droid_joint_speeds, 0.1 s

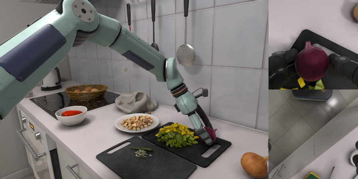R joints -31 33 8 86 -47 89 -71, 530 34 239, 0 0 -100, 0 100 0, 152, tips 0 -92 177, 15 90 178, -15 90 178. L joints 62 35 18 77 -4 49 5, 579 702 41, 50 -14 -86, -22 -97 3, 53, tips 0 38 177, 15 -37 178, -15 -38 178. Torso joints 535. Camera 373 46 389, -8 97 -25, 100 6 -6

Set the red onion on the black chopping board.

[0.00, 0.00, 0.00, 0.00, 0.00, 0.00, 0.00, 0.00, 0.000, 0.000, 0.000, 0.000, 0.000, 0.000, 0.000, 0.000, 0.000, 0.00, 0.00, 0.00, 0.00, 0.00, 0.00, 0.00, 0.58, 0.000, 0.049, 0.000, 0.000, -0.043, 0.000, 0.000, -0.038, 0.000, 0.000]
